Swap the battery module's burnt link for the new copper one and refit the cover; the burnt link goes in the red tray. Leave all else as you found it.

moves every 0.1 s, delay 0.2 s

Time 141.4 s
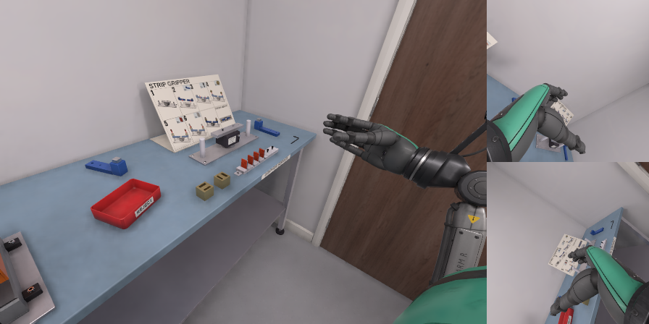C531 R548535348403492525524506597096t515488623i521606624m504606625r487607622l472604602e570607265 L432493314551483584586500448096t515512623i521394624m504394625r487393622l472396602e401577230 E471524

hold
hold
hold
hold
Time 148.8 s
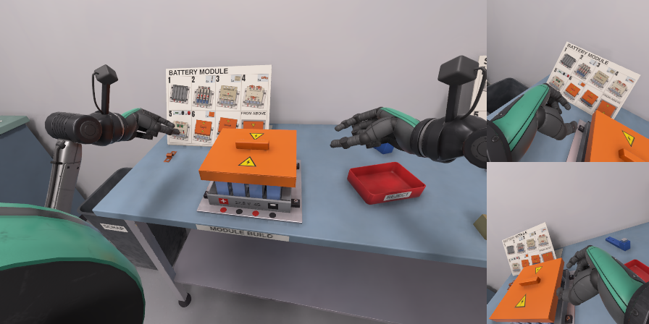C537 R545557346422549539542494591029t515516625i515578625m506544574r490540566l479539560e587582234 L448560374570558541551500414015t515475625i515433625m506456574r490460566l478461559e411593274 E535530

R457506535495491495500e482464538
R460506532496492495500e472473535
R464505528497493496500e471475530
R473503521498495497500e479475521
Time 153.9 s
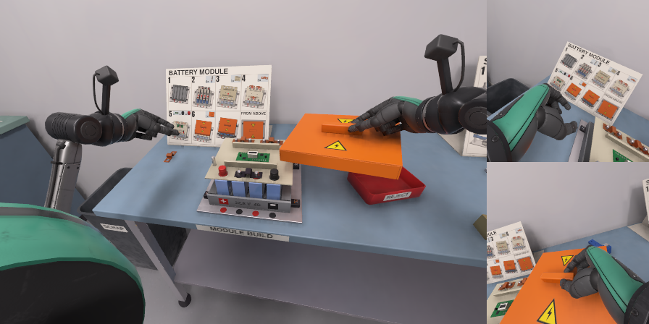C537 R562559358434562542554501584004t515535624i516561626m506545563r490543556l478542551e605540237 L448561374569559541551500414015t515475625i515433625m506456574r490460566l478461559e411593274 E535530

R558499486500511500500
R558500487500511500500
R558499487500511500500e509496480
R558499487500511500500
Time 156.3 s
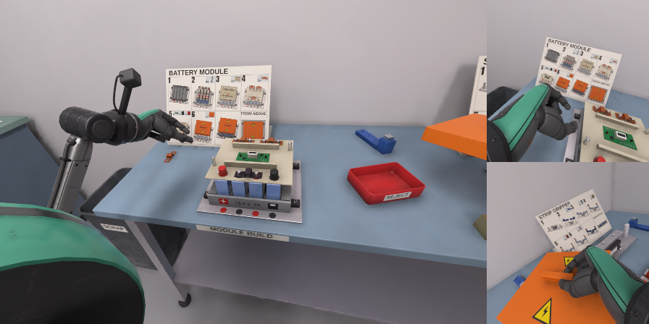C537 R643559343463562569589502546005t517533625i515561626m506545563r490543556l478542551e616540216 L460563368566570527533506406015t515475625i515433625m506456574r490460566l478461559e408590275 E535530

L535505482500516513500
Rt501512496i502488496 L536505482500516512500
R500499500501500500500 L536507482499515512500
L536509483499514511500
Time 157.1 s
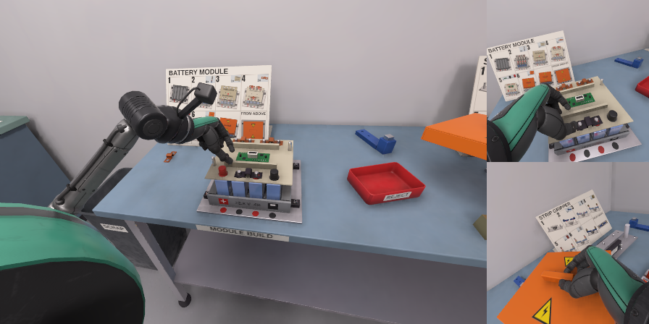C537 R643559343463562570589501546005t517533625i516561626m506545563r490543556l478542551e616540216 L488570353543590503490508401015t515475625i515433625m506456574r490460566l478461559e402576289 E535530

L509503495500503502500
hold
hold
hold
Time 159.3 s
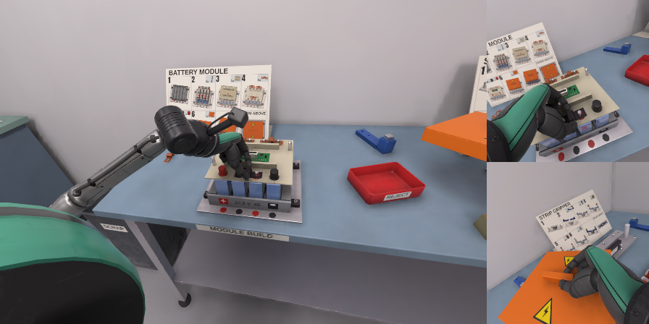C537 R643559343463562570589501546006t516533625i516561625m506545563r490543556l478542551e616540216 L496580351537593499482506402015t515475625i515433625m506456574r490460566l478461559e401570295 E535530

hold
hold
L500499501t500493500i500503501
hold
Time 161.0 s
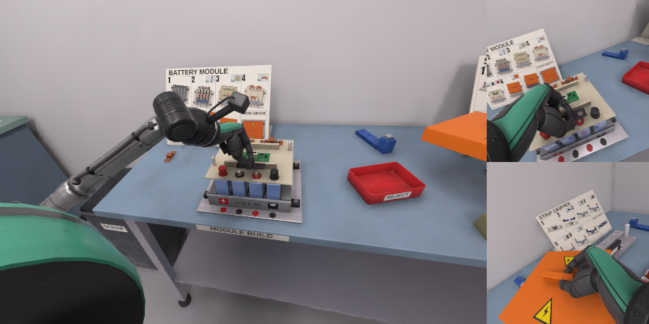C537 R643559343463562570589501546006t516533625i516561625m506545563r490543556l478542551e616540216 L498574352539592498482506402007t515469624i515437625m507456568r490460560l479460555e402566299 E535530

L553495503498502486500
L556499503498501487500m500499497r500499498l500499498
L557500503499501490500
L557503502499501493500
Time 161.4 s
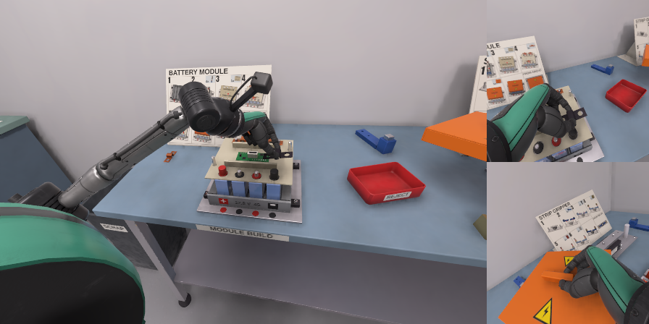C537 R643559343463562570589501546006t516533625i516561625m506545563r490543556l478542551e616540215 L514568353551586495481506402007t515469624i515437625m507456565r490459558l478460553e412566309 E535530

L557506501500501495500r499498499l500499500
L556511501501501499500
L555516502501501502500
L554521502502500504500
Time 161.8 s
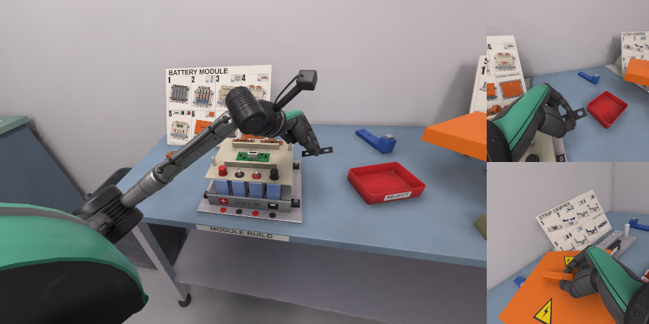C537 R643559343463562570589501546006t516533625i516561625m506545563r490543556l478542551e616540215 L540569354562578492479506402008t515469624i515437625m507455563r490458556l478459551e432575315 E535530

L553523501502500506500
L553524501503500508500
L553523501503500510500
L552523501504499511500
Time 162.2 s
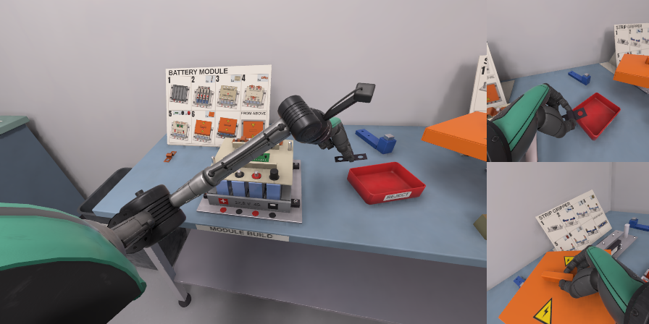C537 R643559343463562570589501546006t516533625i516561625m506545563r490543556l478542551e616540215 L561577355557582492478506403008t515469624i515437625m507455563r490457556l478458551e453578317 E535530

L549520500504499512500
L539516500503499510500
L527511499502500507500
L514507499502500504500
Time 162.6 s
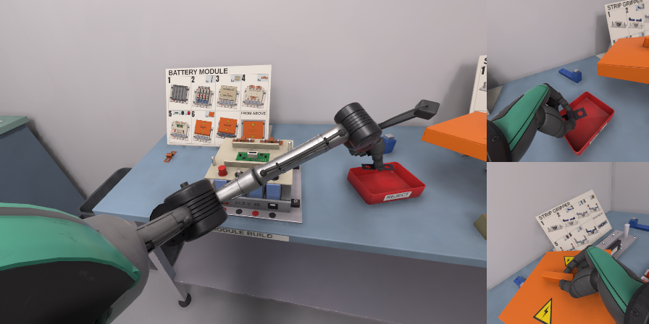C537 R643559343463562570589501546006t516533625i516561625m506545563r490543556l478542551e616540215 L581586356544590496477506403008t515469624i515437625m507455563r490457556l478458551e475574316 E535530

hold
hold
hold
hold
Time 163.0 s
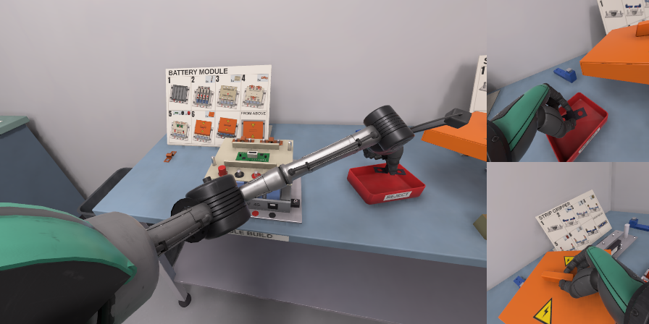C537 R643559343463562570589501546006t516533625i516561625m506545563r490543556l478542551e616540215 L588590357537593498477507403008t515469624i515437625m507455563r490457556l478458551e484571314 E535530

L500507502
L500516504500500499500
L501525505e497505498
L501529505
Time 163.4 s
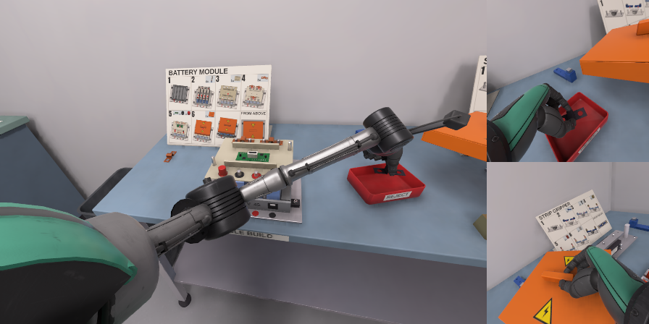C537 R643559343463562570589501546006t516533625i516561625m506545563r490543556l478542551e616540216 L588591357538593498477507403008t515469624i515437625m507455563r490457556l478458551e484571314 E535530

L500527504
L499523501
L500515500
L500508499
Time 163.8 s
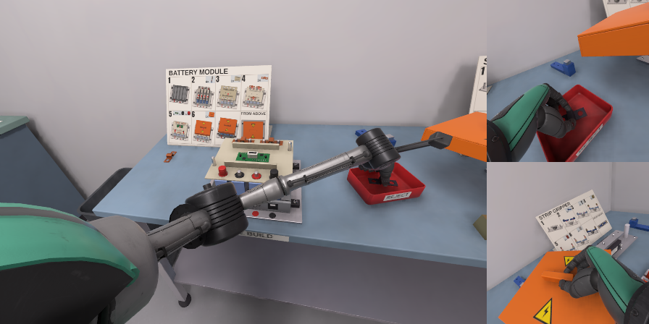C537 R643559343463562570589501546006t516533625i516561625m506545563r490543556l478542551e616540215 L589603359538592498477507403008t515469624i515437625m507455563r490457556l478458551e483574313 E535530

hold
hold
L499502500
hold
hold
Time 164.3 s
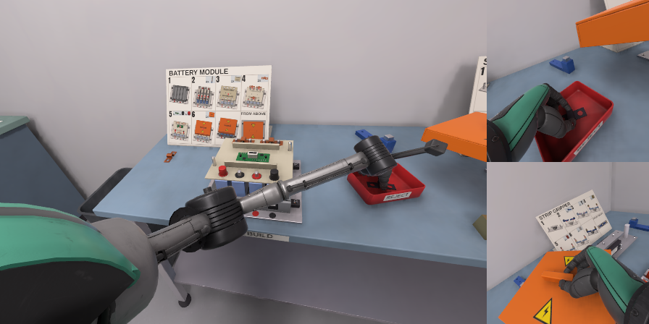C537 R643559343463562570589501546006t516533625i516561625m506545563r490543556l478542551e616540216 L589605359539592498477507403007t515468624i515436626m507455563r490457556l478458551e483575312 E535530

Lt501495499i501506499
L499501500t499500500i500501500
Lt500501500i500499500
L500500500t500502500i500499500
L500496500t500502500i500498500
L499490500t500503500i500497500
L498479500500499500500t500509500i500492499m500501504r500502504l501502502
L495469501500498499500t500514500i500488499m500501506r500501504l500501503
L486463503500496497500t500514500i500488500m500500506r500502507l501502505
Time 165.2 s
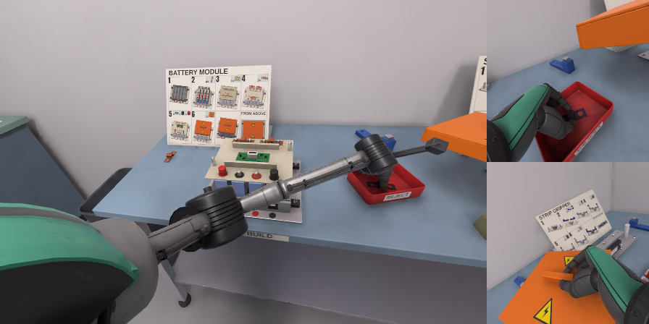C537 R643559343463562570589501546006t516533625i516561625m506545563r490543556l478542551e616540215 L589604359538592498477507403012t515471624i515433626m507455563r490457556l478458551e483575312 E535530

L475464507499494495500m500500506e479498511
L462468511499491493500m500500505r500500503l500500502e468503511
L453471514499488491500m499501504r500500502l500500502e461507509
L448473515500486490500r500500502e458508506
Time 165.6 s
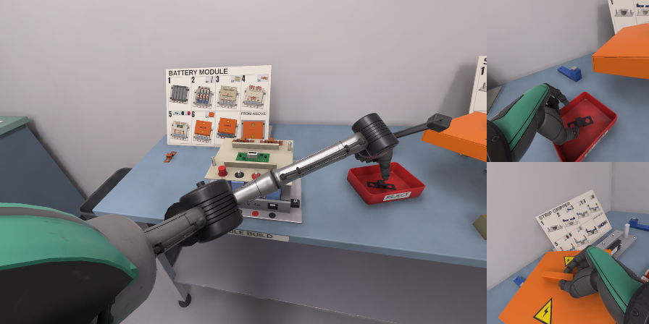C537 R643559343463562570589501546006t516533625i516561625m506545563r490543556l478542551e615540216 L584591360542591500482508402033t515486624i515420626m507456570r490459562l478460556e479573315 E535530

L447473515500486490500
L447473515501486490500m500500501r500500502l501500501
L446475515501486491500l501500501
L446478516501486492500
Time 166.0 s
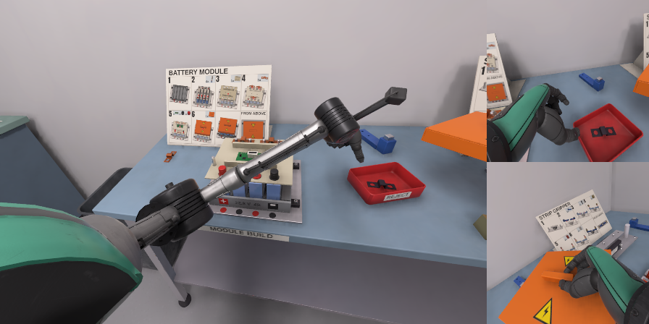C537 R643559343463562570589501546006t516533625i516561625m506545563r490543556l478542551e616540215 L565579366553584508501509400035t515488624i515419626m506457574r490459565l478460558e463576318 E535530

L446481516501486492500l500500501e462500498
L444488516502485494500e460499496
L443494516502485495500
L442498517502485496500
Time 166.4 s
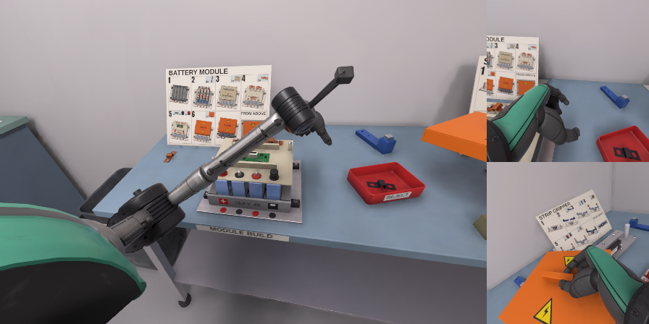C537 R643559343463562570589501546006t516533625i516561625m506545563r490543556l478542551e616540215 L544570373560577521522509403035t515488624i515419626m506457574r490459566l479461559e448577317 E535530

L442500517502486496500
L442501518502486496500e460495488
L443501518501485497500e462492488
L443500517501485498500
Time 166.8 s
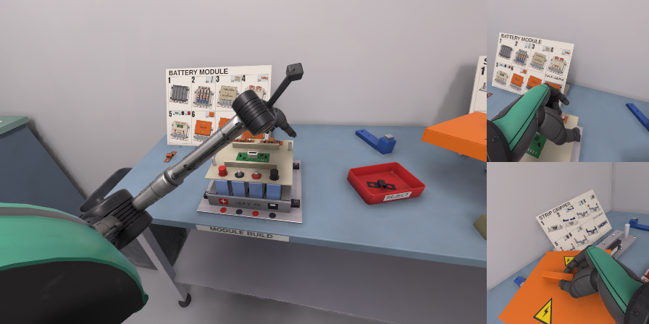C537 R643559343463562570589501546006t516533625i516561625m506545563r490543556l478542551e616540215 L521568380560572535541510410035t515488624i515419626m506457574r490459566l478461560e432577313 E535530

L443499517500485499500
L443501517499485500500
L444500518498484501500e478489491
L444500518498484502500e481488493
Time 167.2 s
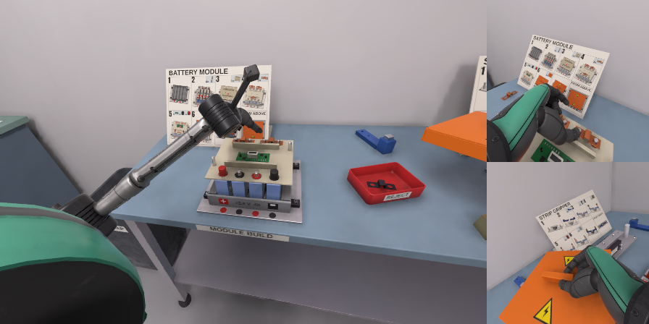C537 R643559343463562570589501546006t516533625i516561625m506545563r490543556l478542551e616540215 L498568387554569548559510420035t515488624i515419626m506457574r490459566l478461560e418574308 E535530

L444500518498484502500e483489493
L445504517497485502500
L446508517497484503500
L449517516496484503500
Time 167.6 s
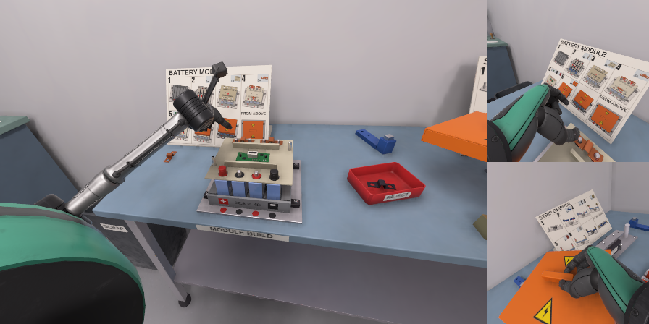C537 R643559343463562570589501546006t516533625i516561625m506545563r490543556l478542551e616540215 L477568394543571556573509432035t515488624i515419626m506457574r490459566l478461560e409569304 E535530

L453525515495484503500e496500496
L454531515494484503500e499499499
L454531516493484503500e502499502
L453530516492483503500e505500505
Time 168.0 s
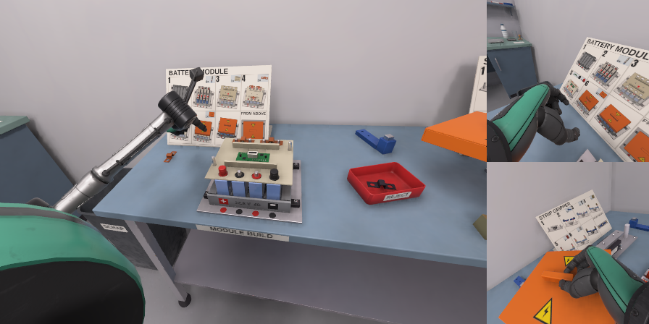C537 R643559343463562570589501546006t516533625i516561625m506545563r490543556l478542551e616540215 L453575402527576560587508451035t515488624i515419626m506457574r490459566l478461560e407569302 E535530

L454528516491483502500e508500508
L459527514492485502500
L468526511494488502500
L480522506496493501500
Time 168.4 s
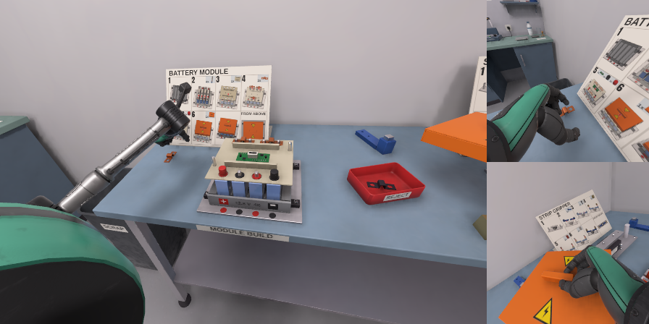C537 R643559343463562570589501546006t516533625i516561625m506545563r490543556l478542551e616540216 L434587408511583555595507471035t515488624i515419626m506457574r490459566l478461560e408569304 E535530

L490516503
L497508501500499500500
hold
hold
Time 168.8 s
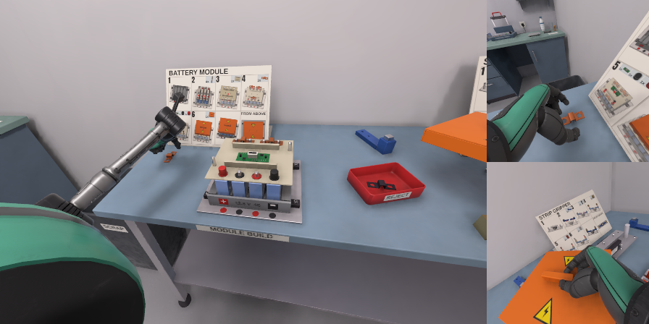C537 R643559343463562570589501546006t516533625i516561625m506545563r490543556l478542551e616540215 L424596411504586550598506481035t515488624i515419626m506457574r490459566l478461560e411570305 E535530

hold
L497504501t500495500i500505500
L494508503500499501500
L491514504t500495500i500505500
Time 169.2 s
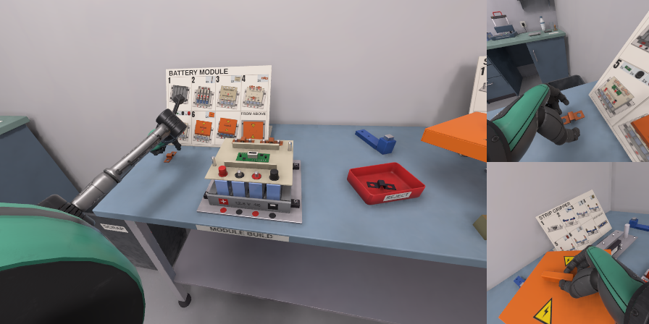C537 R643559343463562570589501546006t516533625i516561625m506545563r490543556l478542551e616540216 L424597411504586551598507482035t515488624i515419626m506457574r490459566l478461560e411570305 E535530

L491516504499499500500t500496500i500506500
L494516503499499500500t500496500i500506500
L497512501t500496500i500506500
L499509500t500496500i500506500
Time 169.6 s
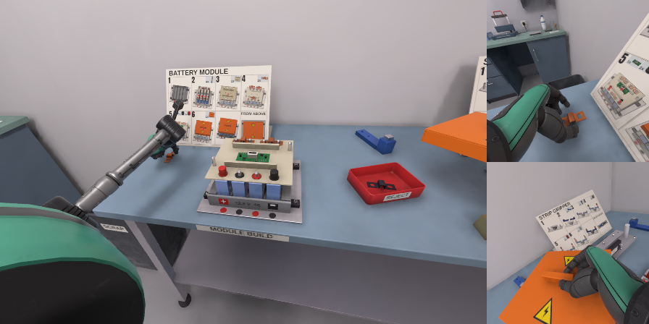C537 R643559343463562570589501546006t516533625i516561625m506545563r490543556l478542551e616540215 L421603413503587550598507483025t515481624i515426626m506457574r490459566l478461560e412572305 E535530

L499506499t500496500i500506500
Lt500496500i500506500
Lt500496500i500506500
Lt499496500i500507500
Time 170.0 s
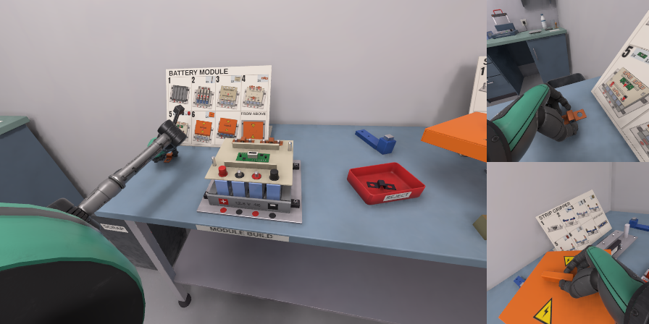C537 R643559343463562570589501546006t516533625i516561625m506545563r490543556l478542551e616540216 L421606413502587550598507483017t515477624i516433626m506457574r490459566l478461560e413573305 E535530

Lt499496500i500507500
Lt499495500i500507500
Lt500497499i501505498
Lt500492498i502509497m500500498r500500498l500500499
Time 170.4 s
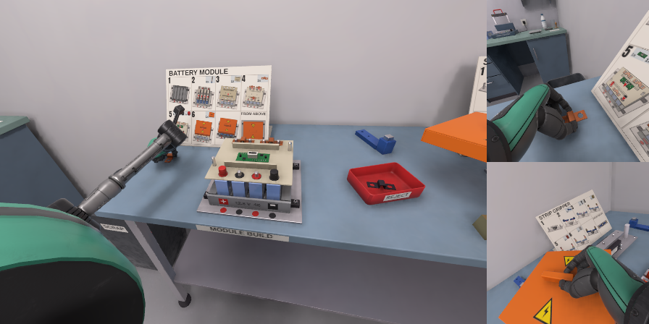C537 R643559343463562570589501546006t516533625i516561625m506545563r490543556l478542551e616540216 L421606413502587550598507483011t516474625i515440627m506457574r490459566l478461560e413573305 E535530

Lt500488497i502512495m500500497r500500497l501500497
Lt500492498i501507497m500500497
Lt500493498i501505498m500500497r500500497l501499497
Lm500500497r500500497
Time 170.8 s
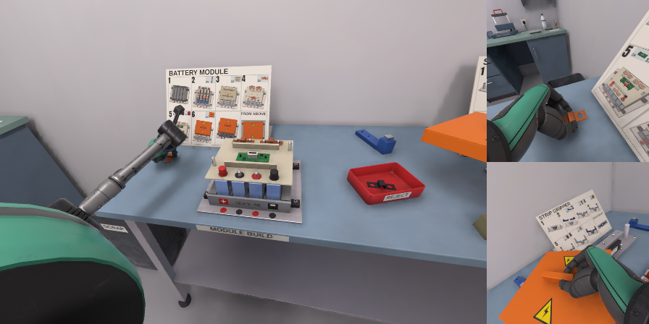C537 R643559343463562570589501546006t516533625i516561625m506545563r490543556l478542551e616540216 L421606413502587550598507483010t516474624i516442626m506457572r490459564l479460558e413573305 E535530

Lm500500497l500500498
Lm500500497r500500497l500500498
L500496500
L501490499
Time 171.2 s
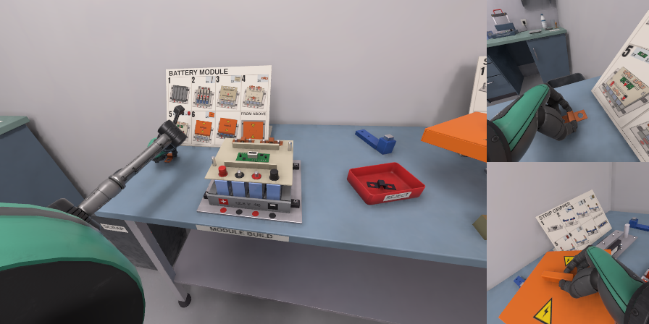C537 R643559343463562570589501546006t516533625i516561625m506545563r490543556l478542551e616540216 L421607413502587550598507483010t516474624i516441626m506456569r490459561l479460555e413573305 E535530

L503481497501502499500e491492499
L506474494502505499500
L512471488504510499500i501507498m500499499r500499499
L518471482506514498500t501494499i500506498
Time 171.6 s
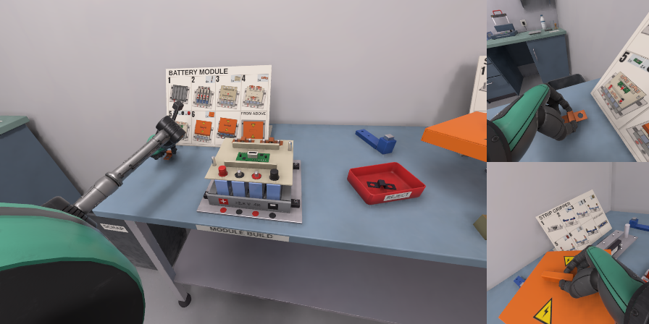C537 R643559343463562570589501546006t516533625i516561625m506545563r490543556l478542551e616540215 L421602412504586550598507482010t515473624i516441626m506456567r490459559l479460554e412571305 E535530

L522472478507518497500t501493499i500507498m500500499
L524473477507519497500t501492499i501508498m500500499r500499499l500499499
L526474477506519497500t501490498i501509497m500500498r500499498
Rt500512497 L526474477505519497500t501489498i501510497m500500498l500499498
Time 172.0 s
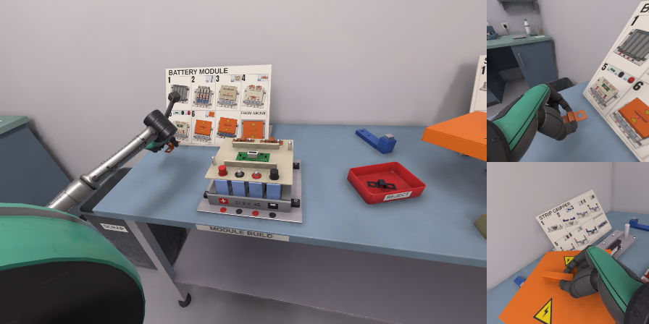C537 R643559343463562570589501546006t516533625i516561625m506545563r490543556l478542551e616540215 L428591406514582555594507466011t516474624i516441625m506455566r490459559l479460554e403568298 E535530

L527475476504520497500t501488497i502512496m500500498r500499498
L528476475504520497500t501486497i502513496e494508480
L529476475503520497500
L529476475502520498500m500500499
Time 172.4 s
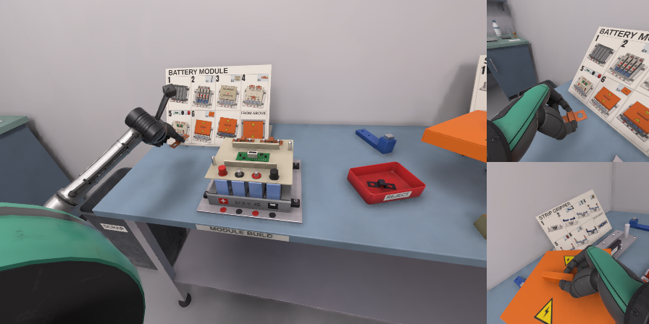C537 R643559343463562570589501546006t515532625i516561625m506545563r490543556l478542551e616540215 L441580396534577554580507440010t516473624i516441626m506455564r490457556l478458551e399572289 E535530

L530478474502521498500
L531482474501521498500
L533487473500521500500e497500494
L534493472499520501500e496497496
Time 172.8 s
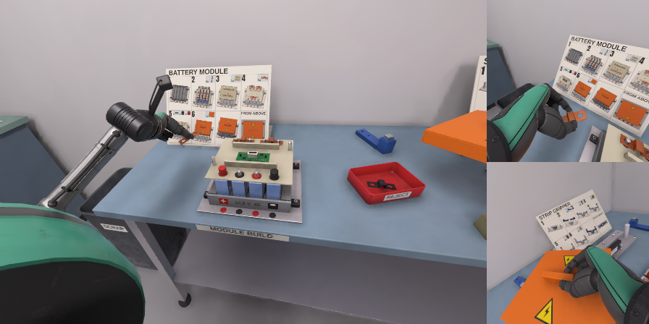C537 R643559343463562570589501546006t515532625i516561625m506545563r490543556l478542551e616540215 L454571385550574544560507420010t516473625i516441626m506455563r490457556l478458551e397574283 E535530

L535497471499520503500
L536498472498520503500
L536499472498520505500
L536499472498520505500
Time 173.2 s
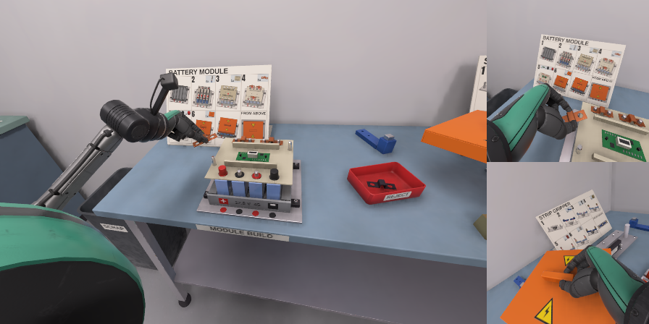C537 R643559343463562570589501546006t515532625i516561625m506545563r490543556l478542551e616540215 L468568374559576529536507407010t516473625i516441626m506455563r490457556l478458551e396574281 E535530

L536499472499520506500e497485512
L536499472499519507500e497480516
L534503473499518508500e497479517
L531507476499517507500e499480516
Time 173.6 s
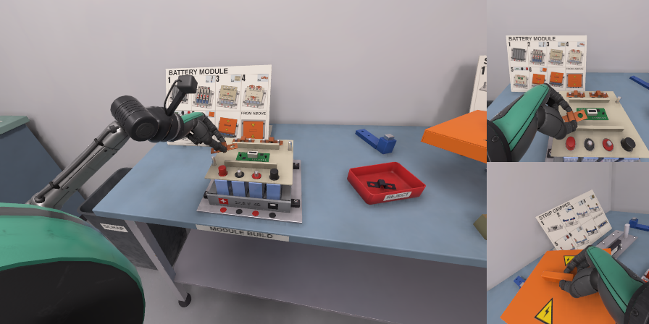C537 R643559343463562570589501546006t515532625i516561625m506545563r490543556l478542551e616540215 L483568362558581511508507401010t516473625i516441626m506455563r490457556l478458551e396570285 E535530

L525512481500515506500
L518515486500511504500
L509514492500506502500
L503510497t502489497i502511496
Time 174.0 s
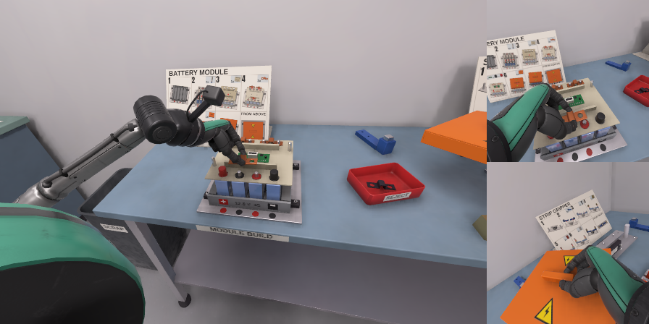C537 R643559343463562570589501546006t515532625i516561625m506545563r490543556l478542551e616540216 L494572353550586498486506401010t516473625i516441626m506455563r490457556l478458551e395562291 E535530

L500505499500501500500t501493498i501507498
Lt501494498i501506498m500500501r500500501
Li501505498m500500502l501500501
L500499500r500501502l501501501
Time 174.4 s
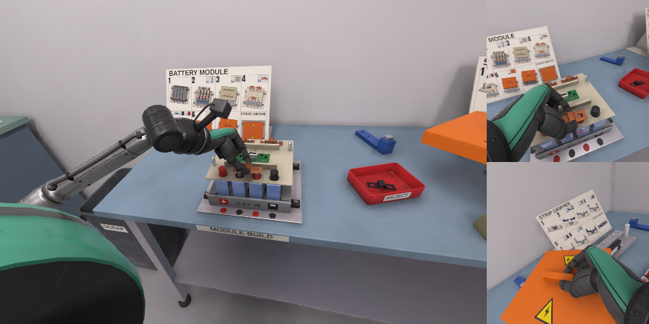C537 R643560343463562570589501546006t515532625i516561625m506545563r490543556l478542551e616540216 L496576351549587496482506402010t516473625i516441626m506455563r490457556l478458551e395562291 E535530

Rt502512496 Lm500500502l500501501
L500500501
L500501501500499500500
L500503502
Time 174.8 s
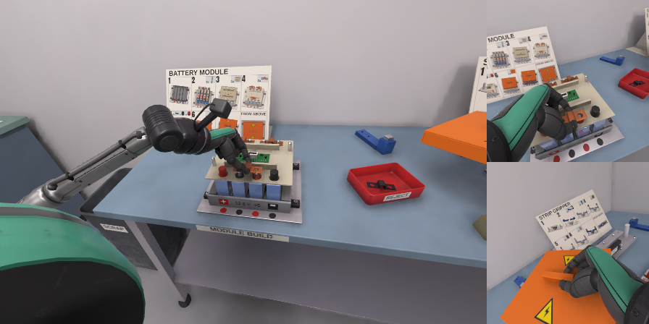C537 R643560343463562570589501546006t516533625i516561625m506545563r490543556l478542551e616540216 L496576351549587496482506402010t516473624i516440626m506455565r490458558l478459552e395562292 E535530

L500504502
L500505502
L500505501
L500505500
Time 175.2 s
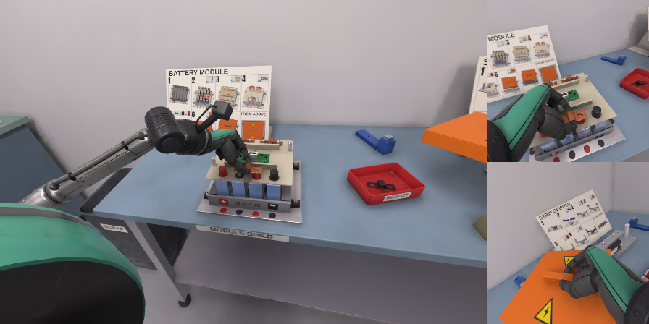C537 R643560343463562570589501546006t516533625i516561625m506545563r490543556l478542551e616540216 L496577352549587496483506402010t516473624i516440626m506455566r490458558l478459553e395562292 E535530

L499505499
L499505499
L500505499
L500505500
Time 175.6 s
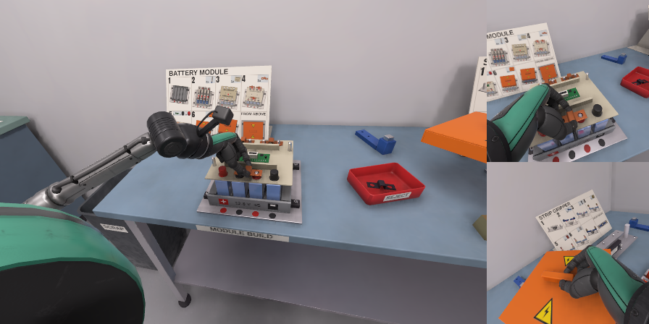C537 R643560343463562570589501546006t516533625i516561625m506545563r490543556l478542551e616540216 L496580352549587496483506402010t516473624i516440626m506455566r490458558l478459553e395562291 E535530

L500505500
hold
L500501499
hold
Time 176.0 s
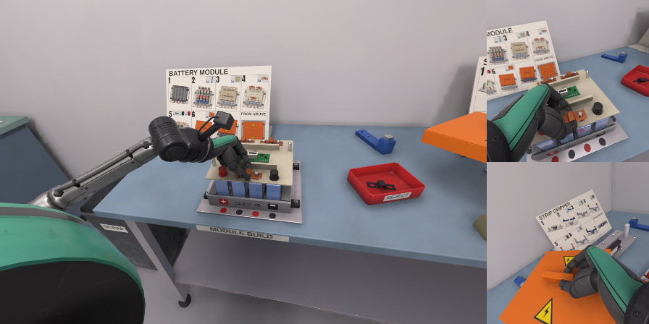C537 R643560343463562570589501546006t516533625i516561625m506545563r490543556l478542551e616540216 L496582353549587496483506402010t516473624i516440625m506455566r490458558l478459553e395563291 E535530

hold
Li501507498l501500501
Lt500496499i500505499
L499499500t500499500i500502500l500499500
L499498499t500501500i500499500l499500499
Lt500501500i500499500
Lt500502500i500498500
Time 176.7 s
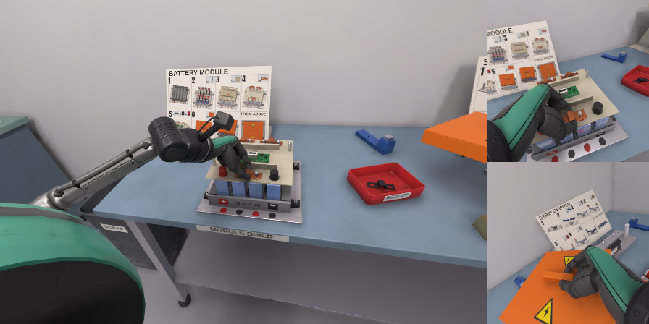C537 R643560343463562570589501546006t516533625i516561625m506545563r490543556l478542551e616540216 L496582352549587496483506402011t516473624i516439626m506455566r490458558l478459553e395563290 E535530

L500497499t500502500i500498500
L500495499t500502500i500497500
L499491499t500501500i500496500m500500501r500500501l501500501
L498488499t500499500i500495499m500502504r500500503l501502503
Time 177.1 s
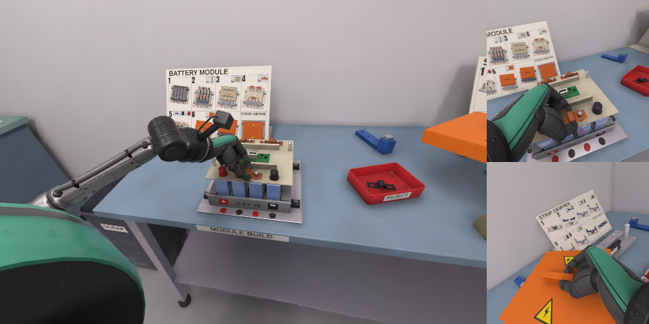C537 R643559343463562570589501546006t516533625i516561625m506545563r490543556l478542551e616540216 L496581352549587496483506402014t516476624i516437626m506455566r490458558l477459552e395564290 E535530

L496483499t499498500i499497499m500501505r500500504l501502503
L493480499i499498500m500499504r500500504l501501504
L493482499m500499503l501500503
L494486499r500500502l500499503
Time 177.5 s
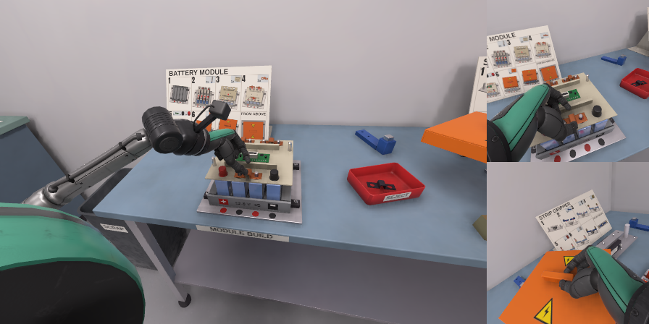C537 R643559343463562570589501546006t516533625i516561625m506545563r490543556l478542551e616540216 L495576352549587496483506402015t515475624i515433625m506457570r490458562l478461555e395563291 E535530

L496492500m500501503l500500502
Lm500500502r500501501
Lr500501501l500500501
hold
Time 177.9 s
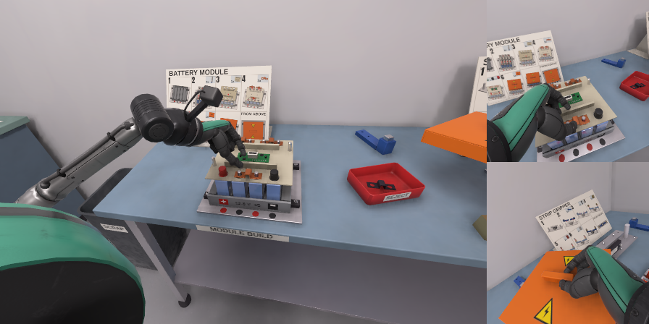C537 R643559343463562570589501546006t516533625i516561625m506545563r490543556l478542551e616540216 L493571352549587496483506402015t515474624i515432626m507457573r490458564l479461559e395563291 E535530

Lr500501501
R495499501500499500500 L496497501500498499500t500506501i500495500
R487499502500498500500 L488493505500496498500t500511501i500489500
R474499505501495500500 L477489510500492495500t500515500i500485500e499514486
R461498508501492500500 L467487516500488492500
R450499510501490501500 L461488518500485490500
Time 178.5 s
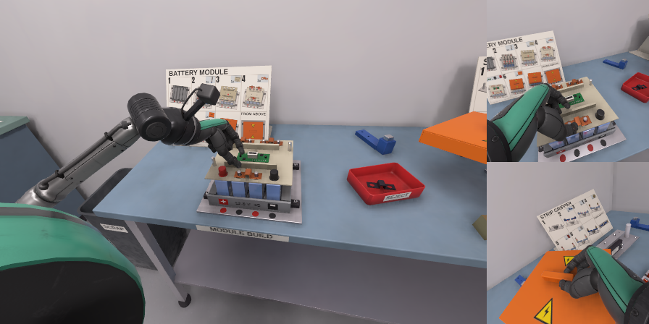C537 R642560343463562569589501546006t516533625i516561625m506545563r490543556l478542551e616540216 L492570352550587497484506401020t515477625i515429626m507456574r490460566l478461560e395565290 E535530

R445498511501489501500e499498504 L459491518501483490500
R444499512501489501500 L460494517501482490500
R445498512501489501500 L462495517501482489500
R445499511501489501500 L463495518501482489500
